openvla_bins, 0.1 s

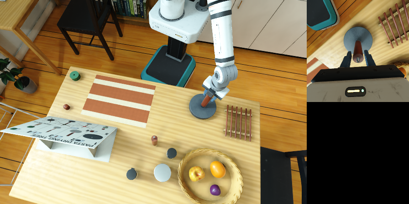R 287 -30 880, 2 38 93, 72 63 -27, 40. Base. Camera 1719, -2 -38 -93

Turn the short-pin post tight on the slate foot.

128 128 128 128 128 128 4 128 128 128
